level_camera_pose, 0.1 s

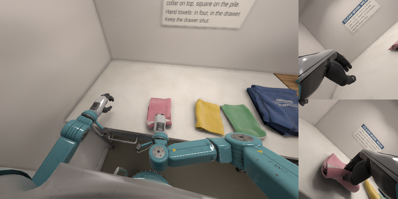R 54 494 265, 11 82 56, 14 -57 81, 2, tips 9 31 124, 21 46 124, 3 51 128. L -216 445 342, 11 79 60, -14 61 -78, 24, tips 15 -27 124, 21 -66 125, 4 -66 125. Base. Head 10 50. Camera 1369, 0 77 64, 100 0 0
R513624316511582556514443581002t500500500i500500500m500500500 L446611336511579560486561422024t500500500i500500500m500500500 B500500500 E500500

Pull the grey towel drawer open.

R513627313511581558514441580000t511538483i497477486m502482490 Lt500501500i500499500
